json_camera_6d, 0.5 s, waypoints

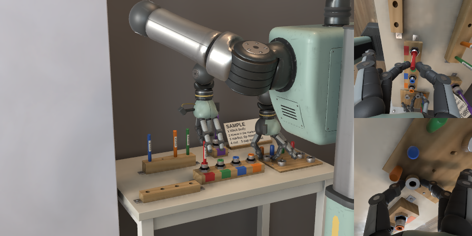R 338 139 1794, 5 96 26, 93 5 -36, 33, tips 0 -26 145, 23 99 132, 0 24 146, -23 102 129. L 93 80 1617, 2 98 22, -39 -19 90, 9, tips 0 15 145, 23 -85 143, 0 -12 147, -23 -78 145. Base. Camera 647, -2 -96 -27
{"right": {"position": [0.338, 0.139, 1.794], "rotation": [0.362, -0.259, 0.896, 0.931, 0.050, -0.362], "gripper": 0.033, "thumb": [0.000, -0.026, 0.145], "index": [0.023, 0.099, 0.132], "middle": [0.000, 0.024, 0.146], "ring": [-0.023, 0.102, 0.129]}, "left": {"position": [0.093, 0.080, 1.617], "rotation": [-0.919, 0.106, -0.380, -0.393, -0.191, 0.899], "gripper": 0.009, "thumb": [0.000, 0.015, 0.145], "index": [0.023, -0.085, 0.143], "middle": [0.000, -0.012, 0.147], "ring": [-0.023, -0.078, 0.145]}, "base": [0.000, 0.000, 0.000]}

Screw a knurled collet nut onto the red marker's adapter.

{"right": {"position": [0.336, 0.129, 1.790], "rotation": [0.361, -0.259, 0.896, 0.931, 0.049, -0.361], "gripper": 0.013, "thumb": [0.000, -0.018, 0.143], "index": [0.023, 0.098, 0.132], "middle": [0.000, 0.011, 0.143], "ring": [-0.023, 0.097, 0.134]}, "left": {"position": [0.091, 0.066, 1.614], "rotation": [-0.916, 0.108, -0.387, -0.401, -0.189, 0.896], "gripper": 0.025, "thumb": [0.000, 0.022, 0.145], "index": [0.023, -0.097, 0.135], "middle": [0.000, -0.021, 0.147], "ring": [-0.023, -0.097, 0.134]}, "base": [0.000, 0.000, 0.000]}
